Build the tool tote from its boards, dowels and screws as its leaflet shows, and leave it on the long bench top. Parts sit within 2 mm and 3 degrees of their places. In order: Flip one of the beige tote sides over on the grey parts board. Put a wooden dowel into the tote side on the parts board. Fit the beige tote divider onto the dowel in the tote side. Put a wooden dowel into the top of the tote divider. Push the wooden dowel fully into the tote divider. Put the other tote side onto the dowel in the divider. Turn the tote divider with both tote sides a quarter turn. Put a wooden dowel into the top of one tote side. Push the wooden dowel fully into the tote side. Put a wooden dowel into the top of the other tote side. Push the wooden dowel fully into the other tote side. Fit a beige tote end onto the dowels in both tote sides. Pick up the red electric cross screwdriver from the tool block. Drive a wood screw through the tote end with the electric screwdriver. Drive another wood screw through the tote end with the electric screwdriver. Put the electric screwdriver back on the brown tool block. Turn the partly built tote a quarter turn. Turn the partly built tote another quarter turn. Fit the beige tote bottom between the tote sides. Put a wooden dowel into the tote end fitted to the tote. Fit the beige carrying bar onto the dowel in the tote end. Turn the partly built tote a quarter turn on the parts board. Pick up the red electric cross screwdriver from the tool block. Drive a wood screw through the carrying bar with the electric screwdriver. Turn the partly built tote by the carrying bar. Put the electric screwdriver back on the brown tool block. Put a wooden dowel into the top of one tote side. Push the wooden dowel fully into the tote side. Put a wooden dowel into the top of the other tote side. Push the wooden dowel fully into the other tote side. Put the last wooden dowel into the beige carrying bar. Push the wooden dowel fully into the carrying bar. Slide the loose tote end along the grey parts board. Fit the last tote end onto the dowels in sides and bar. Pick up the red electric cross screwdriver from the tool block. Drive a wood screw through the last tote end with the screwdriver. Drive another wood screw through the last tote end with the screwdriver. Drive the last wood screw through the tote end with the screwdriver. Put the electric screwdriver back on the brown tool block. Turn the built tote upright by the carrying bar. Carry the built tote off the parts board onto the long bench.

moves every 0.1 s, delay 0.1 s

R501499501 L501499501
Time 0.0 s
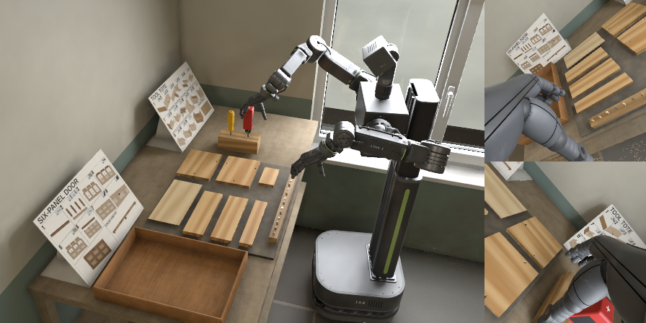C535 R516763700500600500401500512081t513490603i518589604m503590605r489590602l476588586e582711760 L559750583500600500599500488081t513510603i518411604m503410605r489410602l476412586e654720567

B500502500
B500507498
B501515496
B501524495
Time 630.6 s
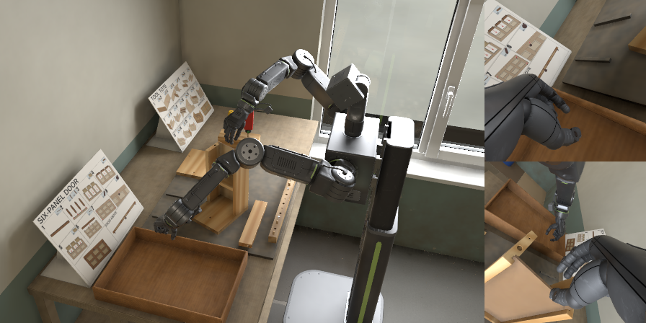C535 R494747631481598499440488421022t512522605i520557605m505556605r491533555l482532550e565706710 L439802562501600500569500427014t513479604i512442605m505463562r492467555l482467550e511725579

B452468500
B450466500
R499501500 B453468500
B461473500
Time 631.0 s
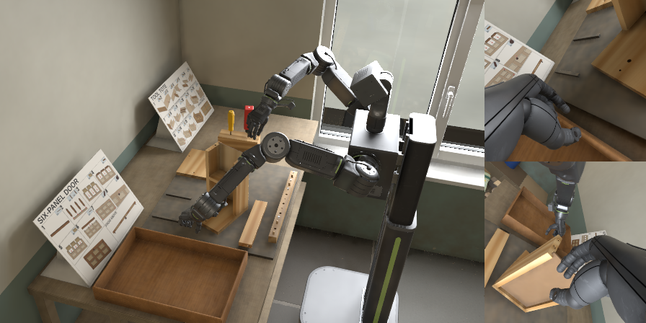C535 R516746637480598499440487421022t512522605i520557605m505556605r491533555l482532550e586705717 L459801568500600500569500427014t513479604i512442605m505463562r492467555l482467550e532724586

B471481500
B484490500
hold
hold
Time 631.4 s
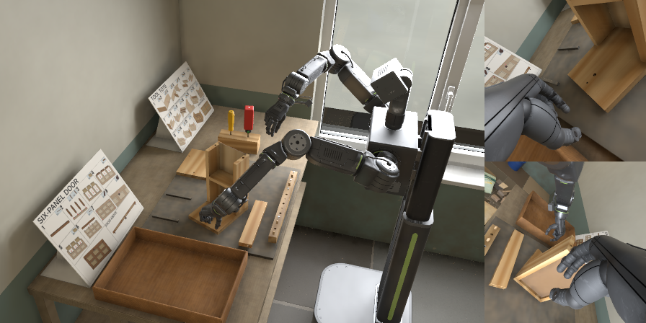C535 R533746644480598499440487421022t512522605i520557605m505556605r491533555l482532550e600706721 L477801574500600500569500427014t513479604i512442605m505463562r492467555l482467550e547725590

hold
hold
hold
hold
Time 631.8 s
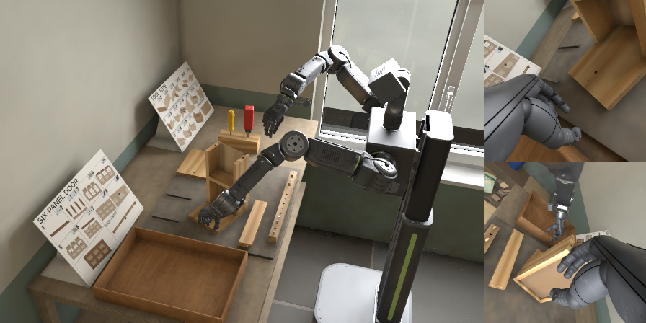C535 R531746643481598499440488421022t512522605i520557605m505556605r491533555l482532550e600706721 L476802574501600500569500427014t513479604i512442605m505463562r492467555l482467550e546725590

hold
hold
hold
hold
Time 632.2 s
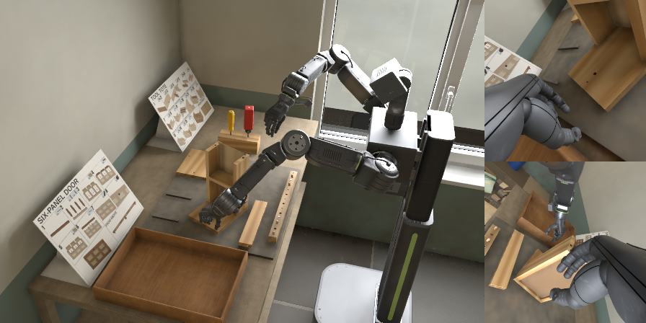C535 R532746643481598499440487421022t512522605i520557605m505556605r491533555l482532550e600706721 L476801574500600500569500427014t513479604i512442605m505463562r492467555l482467550e547725590

hold
L509498501t500498500i500502500
L517498501i500503500l501500499
L531498502500499500500t500493499i501508499m500500498r500500498l501500498e509480511
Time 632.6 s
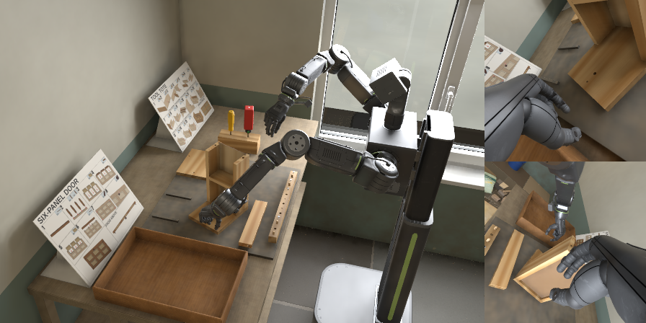C535 R532746643481598499440487421022t512522605i520557605m505556605r491533555l482532550e600705721 L477801574500600500569500427013t513479604i512442605m505463562r492467555l482467550e547725590

L543497502500498500500t500501500i500501500m500500501r499500500l500501500e514468508
L555496503500497500500t500500501i500498500m500500501r500500501e520455501
L562495503500497500500t500502501l500500501e523452496
L566495504e525453493
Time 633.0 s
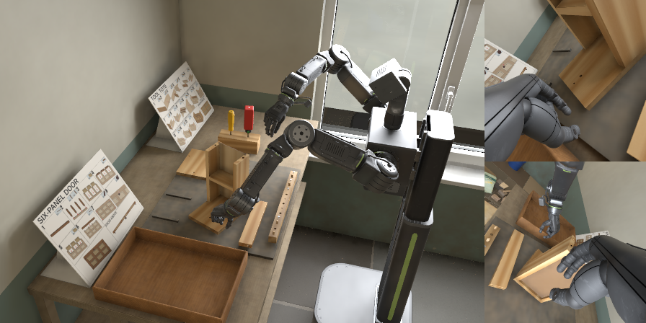C535 R532746643481598499440487421022t512522605i520557605m505556605r491533555l482532550e600706721 L489801574499600500570501429010t513477604i513445605m505463562r492467555l482468550e551714593

L567496504500498499500e525459494
L567496505500498499500e525464494
L566497504500497499500e524470496
L560500504e520476493
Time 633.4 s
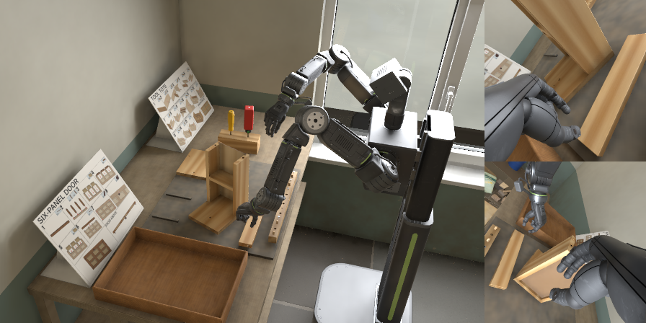C535 R532746643481598499440487421022t512522605i520557605m505556605r491533555l482532550e600705721 L511799575499600500573501431011t513477605i513444605m505463562r492467556l482467550e560699591

L552505503500498499500e512486495
L537511502e500500502
L524516501
L512517500
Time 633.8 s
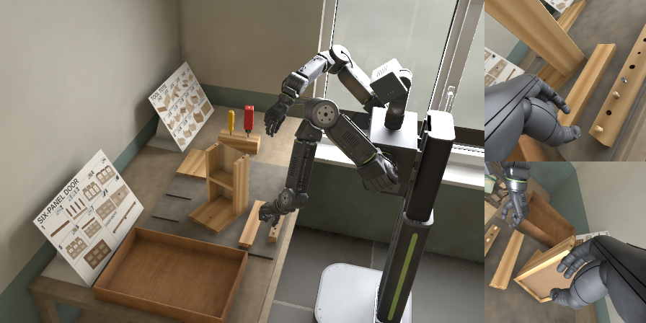C535 R533746643481598499440487421022t512522605i520557605m505556605r491533555l482532550e600706721 L530800576499600500574501433011t513477605i513444605m505463562r492467556l482467550e565693589

L506514500
L502508500
hold
L501500500
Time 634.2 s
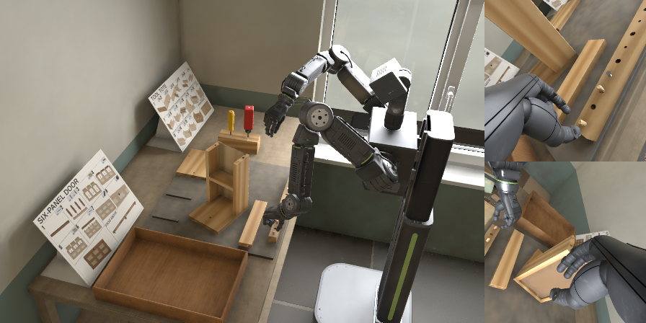C535 R532746643481598499440487421022t512522605i520557605m505556605r491533555l482532550e600706721 L532806576500600500574500433011t513477605i513444605m505463562r492467556l482467550e562697590

hold
hold
L501501500
L501503500
L502507501
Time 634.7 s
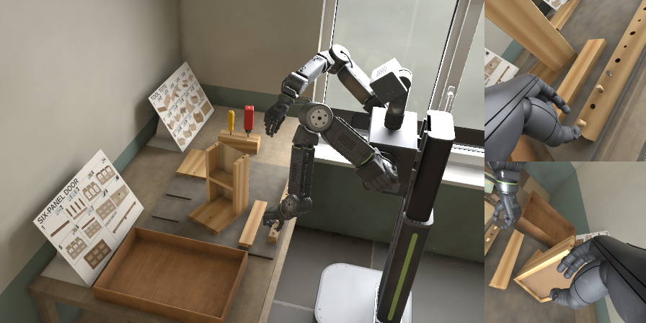C535 R532746643481598499440487421022t512522605i520557605m505556605r491533555l482532550e600706721 L532806576500600500574500433011t513477605i513444605m505463562r492467556l482467550e561697590

L502510501
L502512501499500499500
L501512501
L501510501
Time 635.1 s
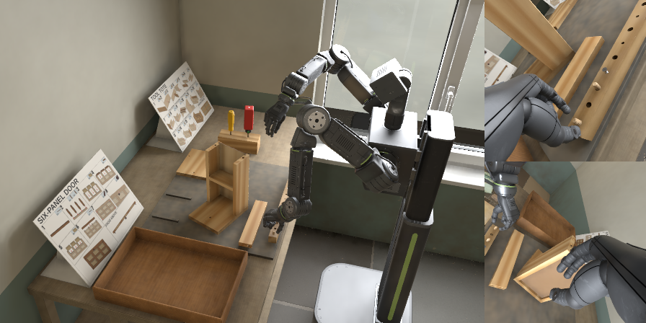C535 R532746643481598499440487421022t512522605i520557605m505556605r491533555l482532550e600706721 L533809577500600500574500433011t513477605i513444605m505463562r492467556l482467550e559700590

L501506501
L501503500
hold
hold
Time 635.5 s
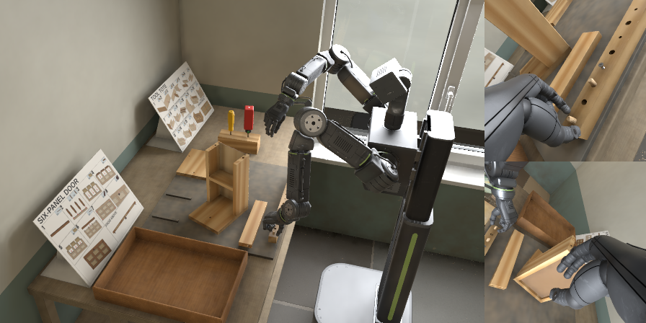C535 R532746643481598499440487421022t512522605i520557605m505556605r491533555l482532550e600706721 L533812577501600499574499433011t513477605i513444605m505463562r492467556l482467550e558702590

hold
Lt500494500i500504500
hold
Lt500494500i500504500
Lt500495500i500504501
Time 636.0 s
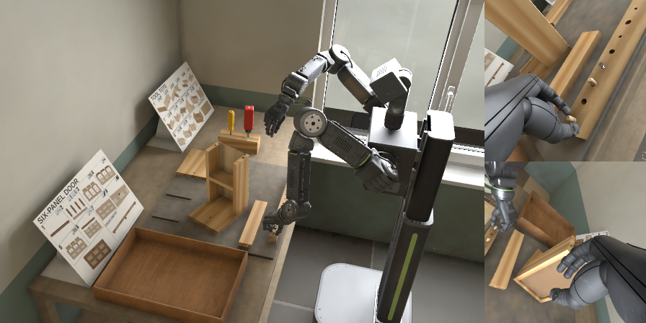C535 R532746643481598499440487421022t512522605i520557605m505556605r491533555l482532550e600706721 L533812577501600499574499433005t513472605i513447605m505463562r492467556l482467550e558702590

Lt500495500i500504501
Lt500495500i501506500
Lt500495500i501509499
Lt500496499i501507498r500500499
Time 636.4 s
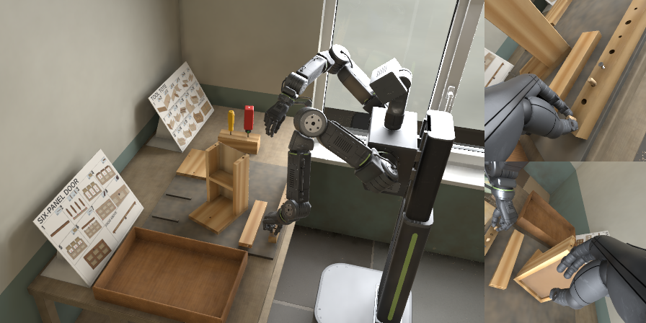C535 R532746643481598499440487421022t512522605i520557605m505556605r491533555l482532550e600706721 L533812577501600499574499433000t513468605i513451607m505463562r492467556l482467550e558702590

Lt501491496i502510496m500500498r500500498l500500498
Lm500500497r500500497
Ll501500498
Lt501492497i501509497m500500497r500500497l501500498
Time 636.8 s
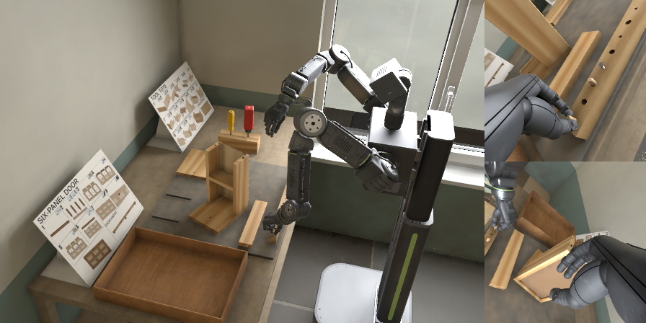C535 R532746643481598499440487421022t512522605i520557605m505556605r491533555l482532550e600706721 L533812577501600499574499433000t513468604i514452606m505463560r492467553l482467549e558702590

hold
hold
Lm500500497r500500498l500500498
L501497500
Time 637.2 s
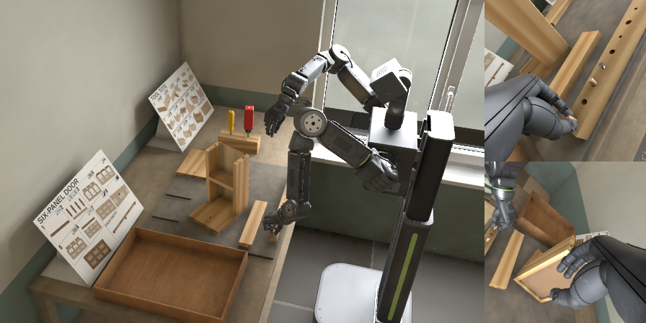C535 R532746643481598499440487421022t512522605i520557605m505556605r491533555l482532550e600706721 L533812577501600499574499433000t513468604i514452606m505463558r492467551l483467547e558702590

L501494500
L501487500
L501479500e514482499
L500469501m500499499r499499499l500499499e522473496
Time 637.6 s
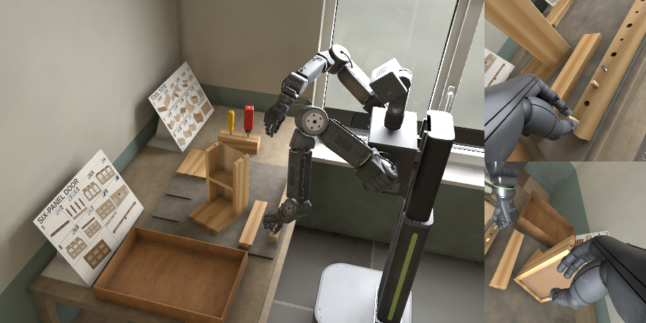C535 R532746643481598499440487421022t512522605i520557605m505556605r491533555l482532550e600706721 L533810577501600499574499433000t513468604i514452606m505463555r492467550l482467545e559701590

L497461502e529466492
L491455504e534464490
L484452507500501500500e535468494
L475456510500502500500e527479504
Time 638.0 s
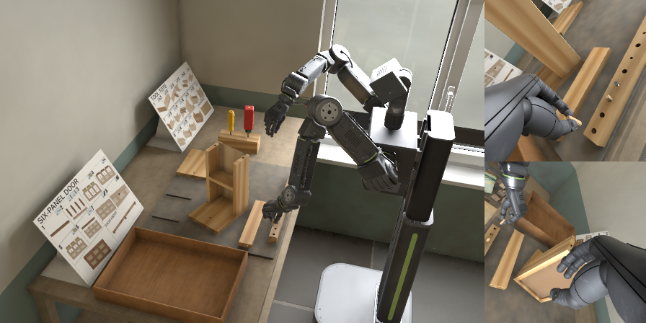C535 R533746643481598499440487421022t512522605i520557605m505556605r491533555l482532550e600705721 L531796578500600499574499433000t513468604i514452606m505462555r491466549l482466544e568690588

L466464515500503500500e513494516
L458476519500504500500t502492497r500499499e497508523
L450487522501504500500e484519524
L445495524501505501500e477526521
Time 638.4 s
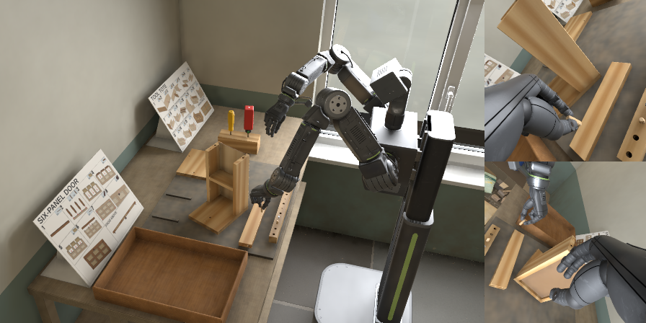C535 R533746643481598499440487421022t512522605i520557605m505556605r491533555l482532550e600706721 L519785583501600499572499430000t513468604i514452606m505462555r492466548l482466544e574686592

L443499525501505501500
L443500525501505501500
L443500525501505501500
L444503524500504501500
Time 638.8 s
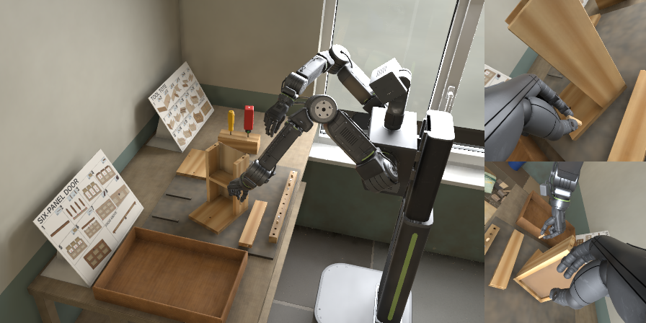C535 R532746643481598499440487421022t512522605i520557605m505556605r491533555l482532550e600706721 L499784591501600500568499426000t513468604i514452606m505462555r492465548l482466544e567695598

L446507523500504502500
L453517521500504502500
L461529517501503502500
L471540512501502501500
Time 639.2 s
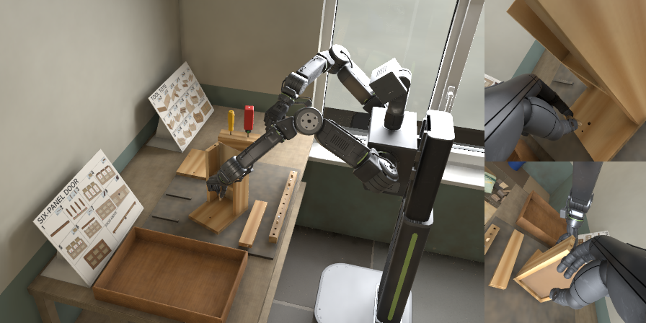C535 R532746643481598499440487421022t512522605i520557605m505556605r491533555l482532550e600706721 L481787599501600499564499423000t513468604i514452606m505462555r492465548l482466544e557707599

L479547508501501501500
L487546505501501501500
L493540503
L497530501
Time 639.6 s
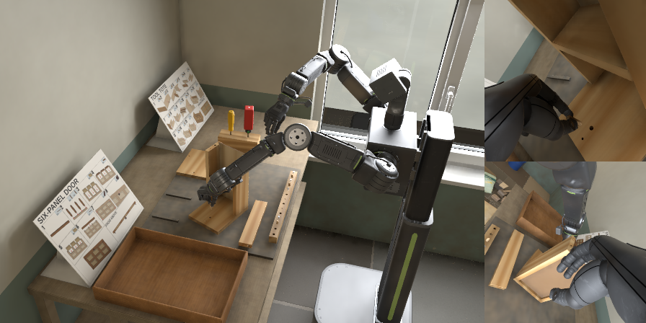C535 R532746643481598499440487421022t512522605i520557605m505556605r491533555l482532550e600706721 L473800603501600500562499422000t513468604i514452606m505462555r492465548l482466544e550722598

L500520500
L501511500
hold
hold
